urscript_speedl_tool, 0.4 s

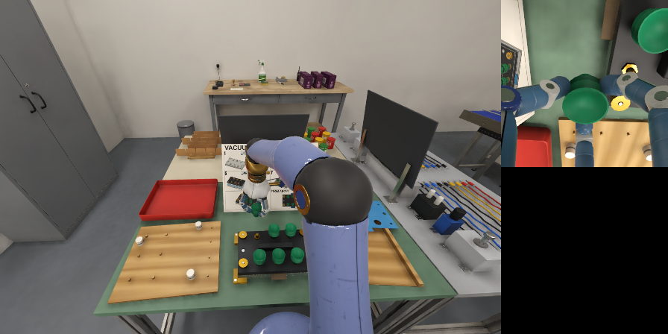R 22 539 483, 0 100 0, -38 0 -92, 32, tips 0 -24 146, 22 12 146, -21 12 146. Base. Head -3 36. Camera 665, 0 58 81, 100 0 0

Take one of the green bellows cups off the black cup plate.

speedl(in_tool([-0.014, -0.029, 0.178, -0.01, 0.01, -0.18]), a=5)
rq_move(224)
set_thumb([0.000, 0.003, -0.003])
set_index([-0.003, -0.001, -0.004])
set_middle([0.004, -0.001, -0.004])
set_base([0.000, 0.000, 0.000])
set_head([0.00, 0.00])
